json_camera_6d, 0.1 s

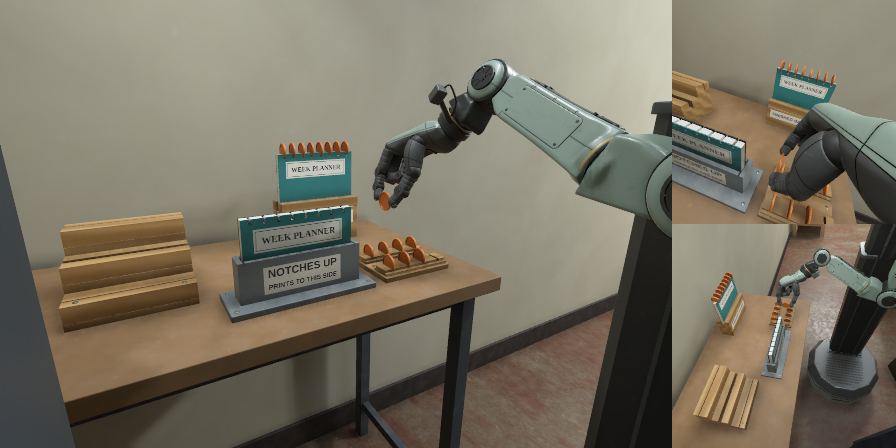R 100 -57 718, -39 91 13, -45 -32 83, 18, tips 19 30 148, 20 81 150, 8 53 76, -13 50 68. Base. Camera 1112, -1 -96 -27
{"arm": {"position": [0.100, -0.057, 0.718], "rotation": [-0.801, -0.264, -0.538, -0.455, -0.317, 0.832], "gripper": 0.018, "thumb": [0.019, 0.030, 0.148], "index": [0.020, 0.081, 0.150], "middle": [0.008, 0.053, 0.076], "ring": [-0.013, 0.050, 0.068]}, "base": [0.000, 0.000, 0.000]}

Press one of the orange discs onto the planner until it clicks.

{"arm": {"position": [0.056, -0.074, 0.691], "rotation": [-0.795, -0.272, -0.543, -0.457, -0.321, 0.830], "gripper": 0.003, "thumb": [0.021, 0.040, 0.146], "index": [0.021, 0.070, 0.148], "middle": [0.008, 0.054, 0.076], "ring": [-0.013, 0.051, 0.067]}, "base": [0.000, 0.000, 0.000]}
